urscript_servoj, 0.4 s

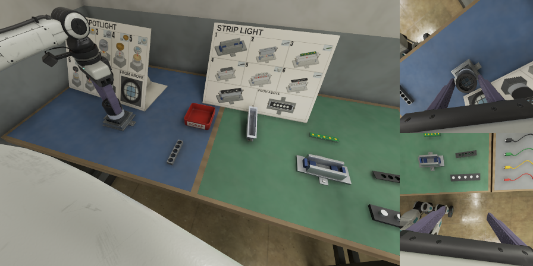R joints 112 81 -84 109 -76 115 -148, 351 -420 256, 0 0 -100, 0 -100 0, 128. L joints 60 81 -58 87 85 -92 169, 413 539 83, 0 0 -100, 27 96 0, 71. Torso joints 331. Base. Head 28 50. Camera 138 36 496, 57 30 -77, 47 -88 0
servoj([1.9558, 1.4178, -1.4601, 1.9111, -1.3345, 2.0101, -2.5910]) # right
rq_move(0) # right
servoj([1.0417, 1.4097, -1.0039, 1.5223, 1.4861, -1.6114, 2.9551]) # left
rq_move(114) # left
set_torso([0.331])
set_base([0.000, 0.000, 0.0000])
set_head([0.4871, 0.8735])

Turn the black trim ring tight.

servoj([1.0416, 1.4096, -1.0038, 1.5232, 1.4851, -1.6117, 2.9549]) # left
rq_move(160) # left
set_base([0.000, 0.000, 0.0001])
